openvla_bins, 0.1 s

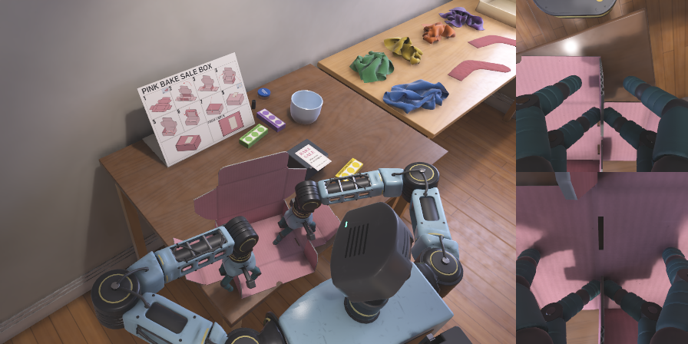R 112 192 1304, -13 57 81, -92 24 -32, 112, tips 19 -69 129, 19 68 130, -19 7 127, -19 -7 127. L -56 299 1117, -7 68 73, -92 24 -31, 40, tips 18 29 131, 19 -28 131, -19 -7 128, -19 7 128. Base. Camera 1093, 7 -68 -73

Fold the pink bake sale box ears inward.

128 128 128 128 128 128 239 128 128 128 128 128 128 128 128 128 128 128 128 127 123 131 128 128 128 92 128 128 128 128 128 128 128 128 128 128 128 128 128 128 128
